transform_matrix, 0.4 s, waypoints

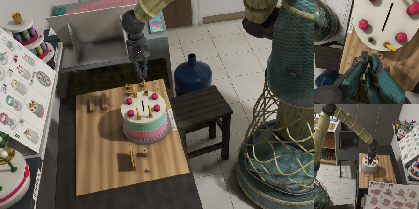R 579 -473 218, 0 0 -100, 76 -65 0, 6. Camera 1337 366 1104, -50 -52 -69, -64 76 -11
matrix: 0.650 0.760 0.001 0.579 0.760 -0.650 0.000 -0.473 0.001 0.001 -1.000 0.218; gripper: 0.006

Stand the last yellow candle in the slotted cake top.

matrix: 0.650 0.760 0.000 0.596 0.760 -0.650 0.003 -0.452 0.002 -0.001 -1.000 0.208; gripper: 0.000
